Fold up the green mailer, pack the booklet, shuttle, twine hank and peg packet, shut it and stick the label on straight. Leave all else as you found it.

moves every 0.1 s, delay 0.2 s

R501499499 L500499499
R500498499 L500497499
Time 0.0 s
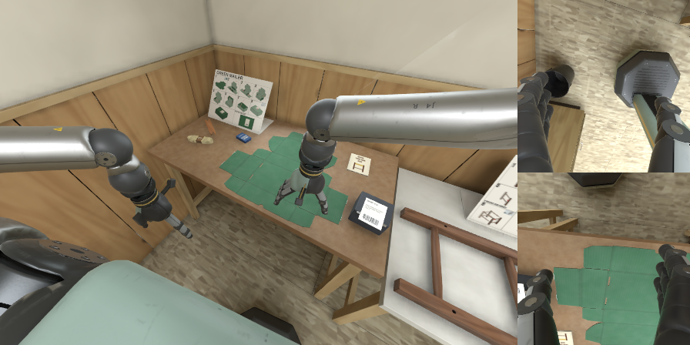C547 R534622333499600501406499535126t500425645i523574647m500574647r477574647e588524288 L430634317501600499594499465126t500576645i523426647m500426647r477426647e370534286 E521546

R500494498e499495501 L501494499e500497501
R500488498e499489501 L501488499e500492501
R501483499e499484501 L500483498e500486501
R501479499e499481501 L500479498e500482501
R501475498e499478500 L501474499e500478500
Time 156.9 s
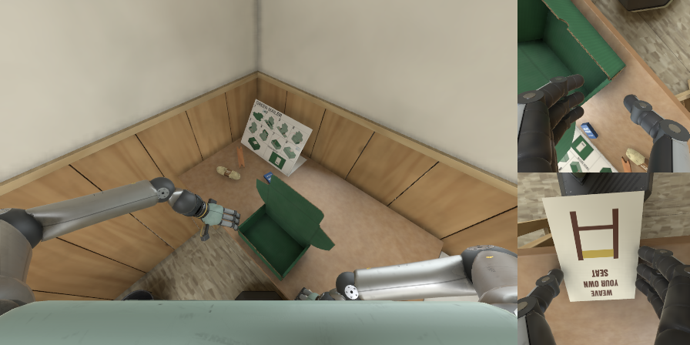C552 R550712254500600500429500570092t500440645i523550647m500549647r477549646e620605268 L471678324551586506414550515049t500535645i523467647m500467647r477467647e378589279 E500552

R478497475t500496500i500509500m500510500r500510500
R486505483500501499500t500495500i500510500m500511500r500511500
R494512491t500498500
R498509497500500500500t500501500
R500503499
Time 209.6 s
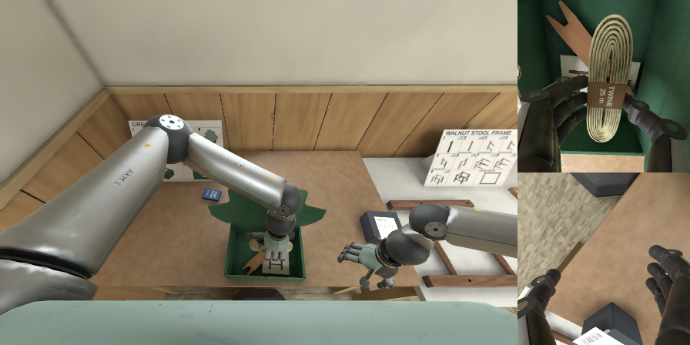C552 R585666281500600499429500570109t500435645i523562646m500562647r477563647e644558256 L514674299499600501503499600039t500531645i523474646m500474647r477475646e454568318 E500552

L499516499e502511497
L499508499
hold
hold
hold
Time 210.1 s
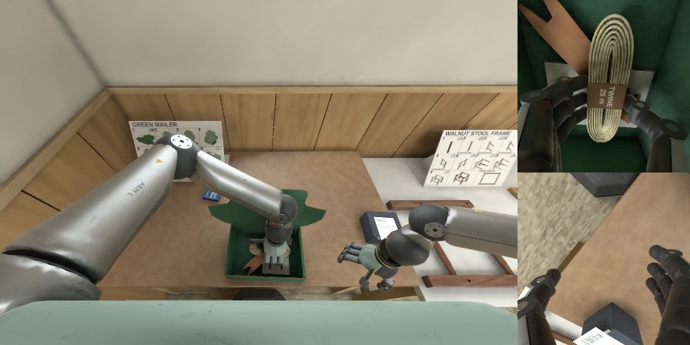C552 R585667281500600499429500570109t500435645i523562646m500562647r477563647e644558256 L514684299500600501503499600039t500531645i523474646m500474646r477476646e454574317 E500552

L499499499
hold
hold
hold
L499499499
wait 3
Lt500488497i500506499
Lt500494499i500503500m500503500r500503500
Lt500501500i500501500m500500501r500499500
Li500499500m500499500
hold
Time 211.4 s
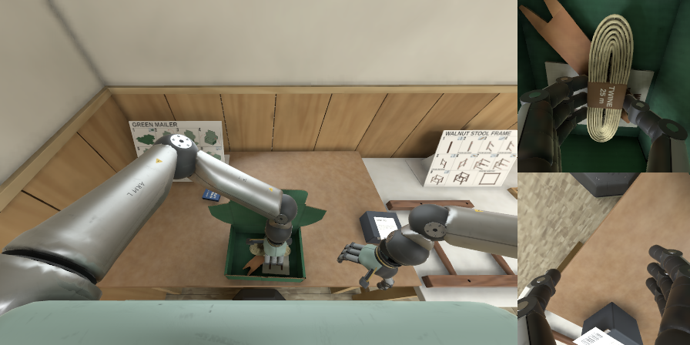C552 R585667281500600499429500570109t500435645i523562646m500562647r477563647e644558256 L514684299500600501503499600040t500531645i523474646m500473647r477475647e454574317 E500552

Lt500500499i500499500m500499500r500499500
Lt500501500i500499500m500499500r500498500
Lt500505500i500494500m500494500r500494500
Lt500507500i500491500m500492499r500491500
Lt500506500i500493500
Lt500502500m500496500
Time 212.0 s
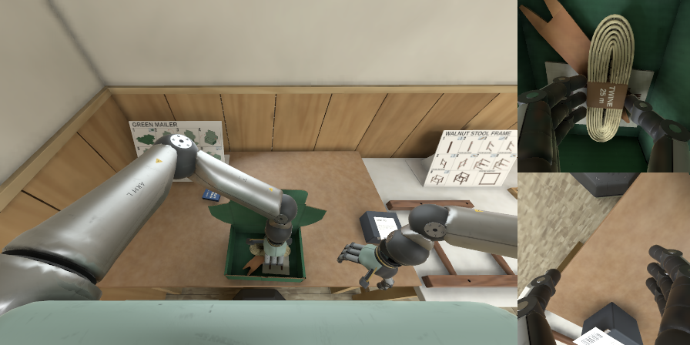C552 R585667281500600499429500570109t500435645i523562646m500562647r477563647e644558256 L514684299500600501503499600051t500537645i523468647m500468647r477469647e454574317 E500552

Lt500499500
hold
Lr500499500
hold
L499495499
L499487499
L499475500
